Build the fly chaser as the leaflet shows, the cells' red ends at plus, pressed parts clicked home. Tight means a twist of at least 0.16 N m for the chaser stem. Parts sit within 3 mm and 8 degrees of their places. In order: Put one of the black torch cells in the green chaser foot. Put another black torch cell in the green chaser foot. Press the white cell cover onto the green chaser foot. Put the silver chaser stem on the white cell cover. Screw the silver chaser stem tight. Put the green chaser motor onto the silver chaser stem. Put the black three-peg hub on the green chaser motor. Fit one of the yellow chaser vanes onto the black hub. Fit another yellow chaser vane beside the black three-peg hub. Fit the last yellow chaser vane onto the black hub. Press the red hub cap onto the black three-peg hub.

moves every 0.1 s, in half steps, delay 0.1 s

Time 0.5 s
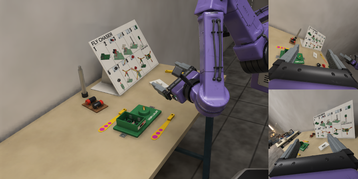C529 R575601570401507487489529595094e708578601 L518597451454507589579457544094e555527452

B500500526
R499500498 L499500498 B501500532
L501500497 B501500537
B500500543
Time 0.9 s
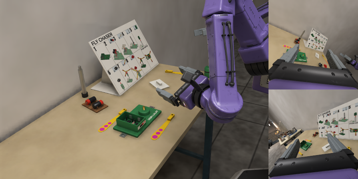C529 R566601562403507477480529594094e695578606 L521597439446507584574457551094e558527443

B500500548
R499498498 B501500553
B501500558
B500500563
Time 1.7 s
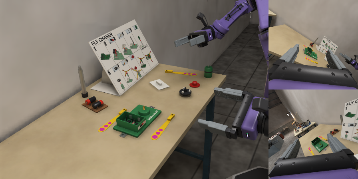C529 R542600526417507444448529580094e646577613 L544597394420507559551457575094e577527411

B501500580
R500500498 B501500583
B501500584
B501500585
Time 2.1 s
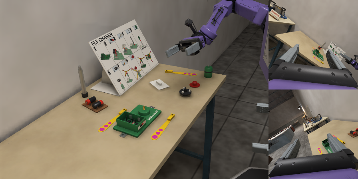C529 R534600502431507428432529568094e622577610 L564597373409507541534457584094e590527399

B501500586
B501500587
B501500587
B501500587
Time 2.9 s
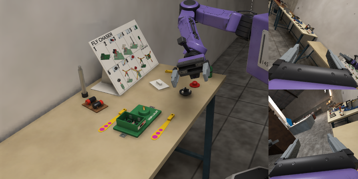C529 R538601438478507403407529523094e554577573 L630597344401507488486457589094e643527379

B501500577
B500500573
B500500570
B501500566
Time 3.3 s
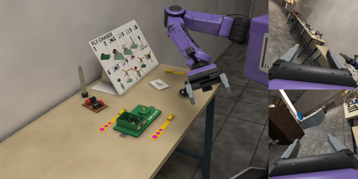C529 R550601414500507400404529502094e536577549 L661597342406507466466457584094e665527380

R499500503 B501500562
B501500557
B501500551
B501500546
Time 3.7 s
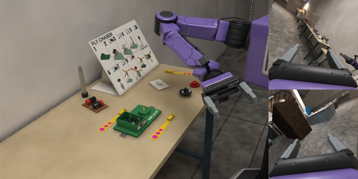C529 R561601399516507401405529487094e527577533 L681597345413507452454457578094e678527382

L498500501 B500500541
B500500536
B500500530
B500500523
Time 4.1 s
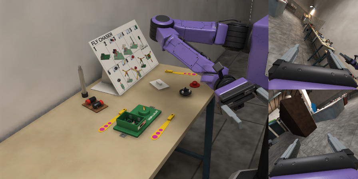C529 R572601388528507404408529475094e520577514 L698597351419507441444457571094e692527387

R499500502 B500500517
L498498499 B500500511
hold
L498500500 B502500497
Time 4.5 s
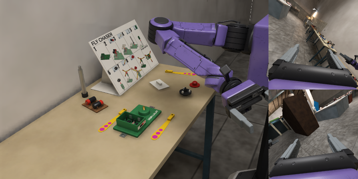C529 R575601386532507405409529472094e519578510 L702597352422507438442457569094e695527389

R498500500 B506500489
B510500480
B514500471
L495500497 B518500463
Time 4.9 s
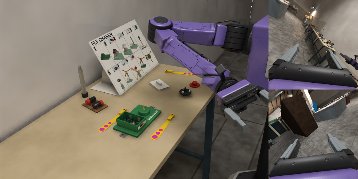C529 R568601387527507404407529476094e518578514 L693597347419507442445457572094e688527384

R498500501 B522499456
B525499449
R496500501 B529499443
B532498438
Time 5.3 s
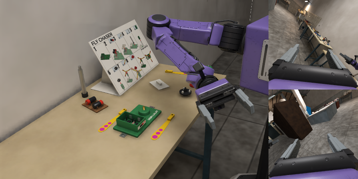C529 R548600392512507401405529490094e518578525 L666597334411507455457457579094e666527372

B534498431
L496498500 B536498427
B539497424
B540497420
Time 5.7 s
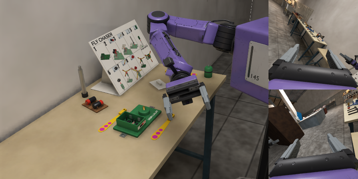C529 R524600403494507400405529508094e519578537 L630597324404507472472457586094e641527362

B541497419
B542497418
B543497416
R500500503 B542497416
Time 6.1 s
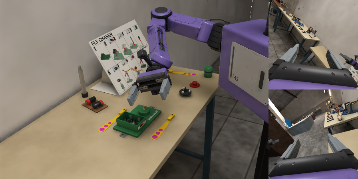C529 R494600427467507406410529534094e527578559 L573597322400507500497457590094e590526356

B541497418
B540497421
B539497424
B537497427
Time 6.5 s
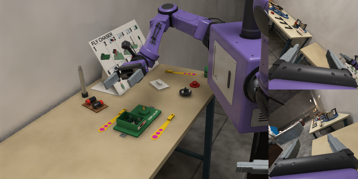C529 R473601454445507417421529554094e537578574 L525597332403507524518457588094e550526361

B534497432
B532497438
B529498445
B525498452
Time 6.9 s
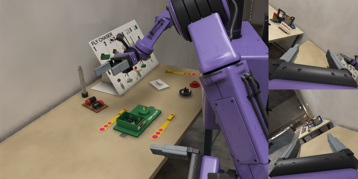C529 R462601479430507429433529569094e548578584 L489597349410507542535457583094e519526373

R500498498 L502500499 B522498458
L504500499 B518499465
R500498498 L504500499 B514499474
B510499480
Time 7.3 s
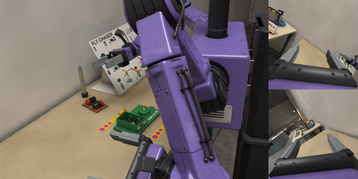C529 R457601493423507437441529575094e554578589 L471597362414507551544457579094e503527382

B506499487
R500500498
L502500498
hold
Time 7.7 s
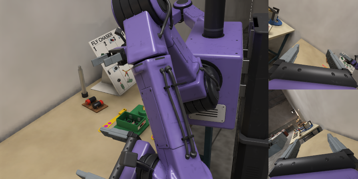C529 R457601495422507438442529576094e555578589 L468597364416507553545457578094e500527383

hold
R500500500 L500500500
hold
hold
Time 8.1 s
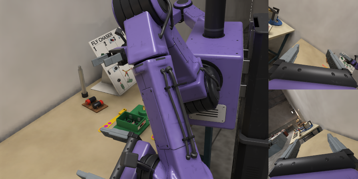C529 R457600495421507439443529577094e555578589 L468597364416507553546457578094e500527383

B500500500
E487500
E461499
E427497
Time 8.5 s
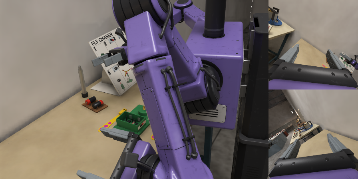C529 R457600495421507439443529577094e555578589 L468597364416507553546457578094e500527383

E395496
E374495
E367495
E375495
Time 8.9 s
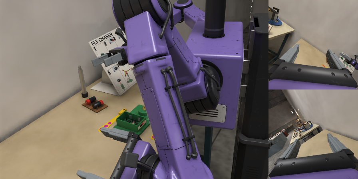C529 R457600495421507439443529577094e555578589 L468597364416507553546457578094e500527383

E398496
E432497
hold
hold
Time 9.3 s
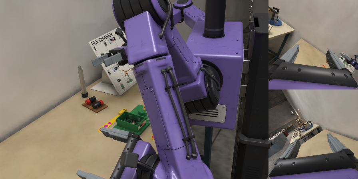C529 R457600495421507439443529577094e555578589 L468597364416507553546457578094e500527383

hold
hold
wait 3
E505511
E514530
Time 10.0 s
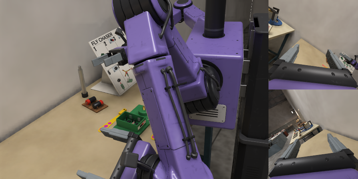C529 R457600495421507439443529577094e555578589 L468597364416507553546457578094e500527383

E521548
E521549
hold
hold
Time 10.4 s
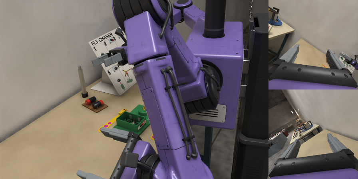C529 R457600495421507439443529577094e555578589 L468597364416507553546457578094e500527383

hold
hold
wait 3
R500498500 L500496500
R500486500e500486500 L500486500e500486500
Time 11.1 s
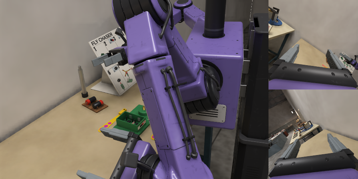C529 R457600495421507439443529577094e555577589 L468597364416507553546457578094e500527383

R500468500e500468500 L500470500e500468500
R500450500e500452500 L500452500e501452502
R500438500e502442499 L500438500e506444508
R500440500e502444499 L500440500e505444506
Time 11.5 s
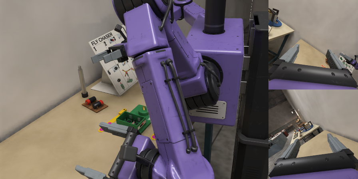C529 R457596495421507439443529577094e555573589 L468593364416507553546457578094e500522383

R501444502e502446499 L500444500e503446503
R500448500e500448500 L500448500e500448500
R500454500e500452500 L500454500e496452495
R500468500e497464500 L500468500e491462489
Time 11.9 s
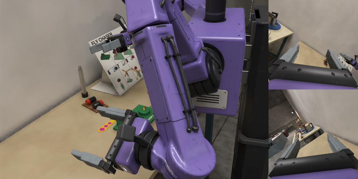C529 R457584495421507438443529577094e555561589 L468581364416507553546457578094e501510384

R500486500
hold
L500500500
hold
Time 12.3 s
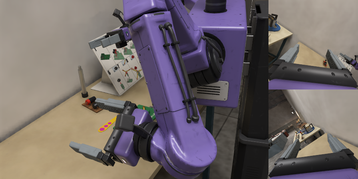C529 R457582495421507439443529577094e555559589 L468579364416507553546457578094e500508383

hold
R498508504497502490500
R492520509491504476500
R483538517481508459500
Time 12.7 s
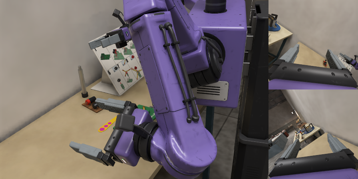C529 R457582496421509439444532577094e555558589 L468578364416507553546457578094e500508383

R475552523475514442491
R472566529469520429500
R467570533467528423492
R467574535466534422500
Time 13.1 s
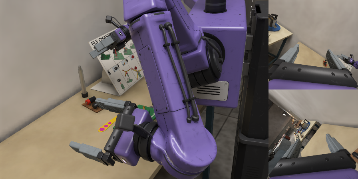C529 R452593500423530444472564572077e551549586 L468578364416507553546457578094e500508383

R467574535469540422491e452412443
R468576537470546424500e448414434
R470576538472552427492e442418421
R472576539475558430500e438416404
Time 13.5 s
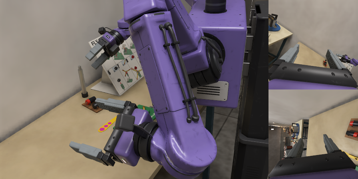C529 R446607507430555455524578558060e542535576 L468578364416507553545457578094e500508383

R474574537478562433492e431406368
R477566535481560443500
R477556532487556453500e433418305
R482546528489550465492e442442293
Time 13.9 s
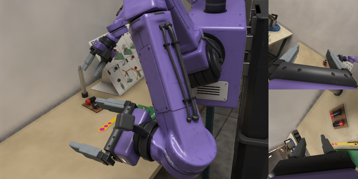C529 R442618512439573468564569535052e533523559 L468578364416507553545457578094e500508383

R487528519495534478500e461470342
Re483490415
hold
R503502503
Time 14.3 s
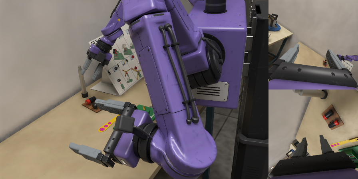C529 R440623515444579476577561519044e525516531 L468579363416507553545457578094e500508383

hold
hold
hold
hold
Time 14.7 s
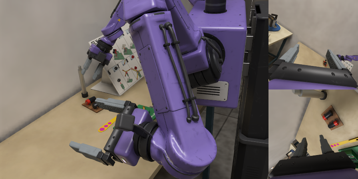C529 R440623515444579476577560519044e525516531 L468579364416507553546457578094e500508383

hold
R496500501
R487500500503504503500
R470502499507506505500e487512506
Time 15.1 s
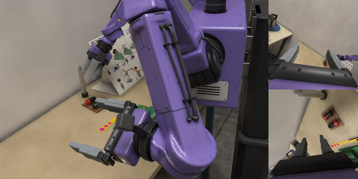C529 R439623516443579477577561519044e525516530 L468578364416507553546457578094e500508383

R455504499509512505500e481520511
R440506500512516508500
R429504502515520508500e468538514
R423504507515526508500e464544510
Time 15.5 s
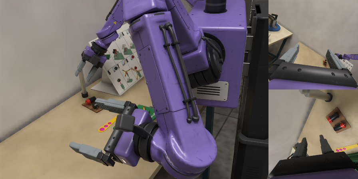C529 R430624515439578487576563517044e521521534 L468579364416507553546457578094e500508383

R422502510515532506500e460550502
R426504515515540503500e459560513
R437508521513546497500e459566516
R455514530511552491500e460572515
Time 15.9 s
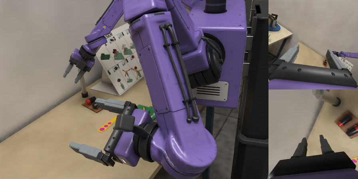C529 R417626518437577508578563506044e513531535 L468579364416507553545457578094e500508383

R474520537506556482500e463576515
R498530541502558475500e466578513
R518536540497560466500e471580512
R538544536492558460500e475580511
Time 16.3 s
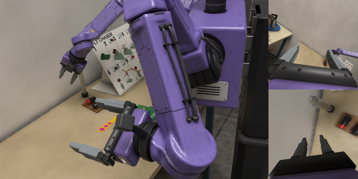C529 R414629524452583527583554483044e509541537 L468578364416507553545457578094e500508383

R554546530487556456500e481576511
R566546523483552454500e485572510
R570542515481548456500e488566507
R569538507481542459500e490556503
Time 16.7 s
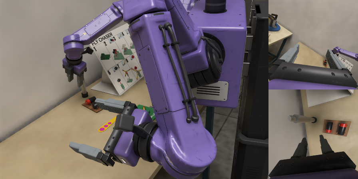C529 R425638529490595530581525448044e504558540 L468579364416507553546457578094e500508383

R561530501482536463500e494550502
R550522497483528470500e493540501
R536516496486520478500e498530501
R523508496491512486500
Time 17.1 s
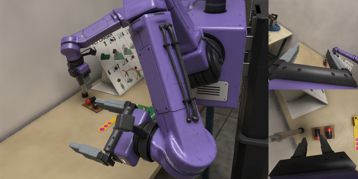C529 R434642529513597519573504432044e504565541 L468578364416507553546457578094e500508383

R513504500496506493500
hold
hold
hold
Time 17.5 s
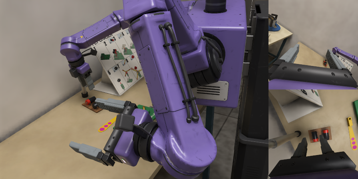C529 R435643529517597517571500430044e504566541 L468579364416507553546457578094e500507383

R500514500
R502530499
R503552495500498500500
R503564495
R503568495
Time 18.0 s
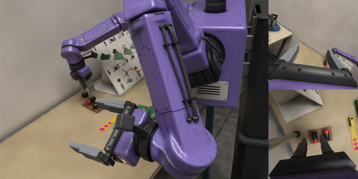C529 R436647528517597517571500430044e503568540 L468578364416507553546457578094e500507383

R502562499
R500548500
R500534500
R500518500
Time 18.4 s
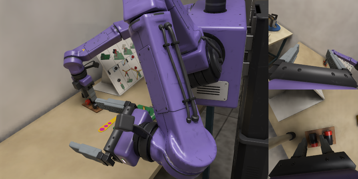C529 R436659528517597517572500430044e503576537 L468578364416507553545457578094e500507383

R501508502
hold
R501500502500500500460
R500500500500500500460
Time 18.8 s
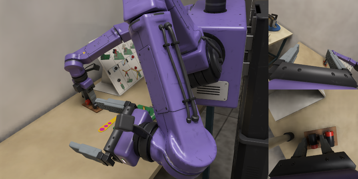C529 R436661528517597518572500430044e503577536 L468578364416507553546457578094e500507383

R500500500500500500471
hold
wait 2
R500484500
R500466500498494501500
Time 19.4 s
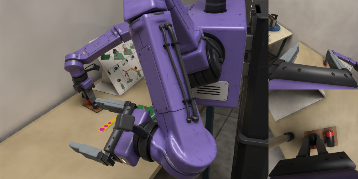C529 R436661528517597518572500430025e503577536 L468578364416507553546457578094e500507383

R500452497493476501500
R504448492488454502500
R511446485484434503500
R518444477483422504500
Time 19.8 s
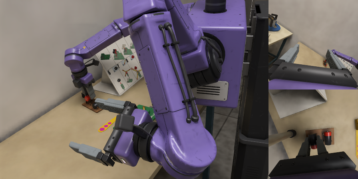C529 R436654527514598516580499440025e504572541 L468579364416507553546457578094e500507383

R527444470484416506500
R533448462484414506500
R538454458486414509500
R541460455489414509500
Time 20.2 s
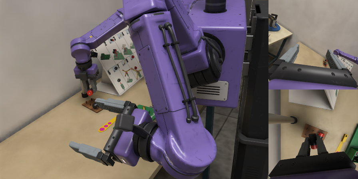C529 R440645522503599511599498486025e509562552 L468578364416507553546457578094e500507383

R545466451491414511500
R550474450493414511500
R550480448495414512500
R552486446496414514500
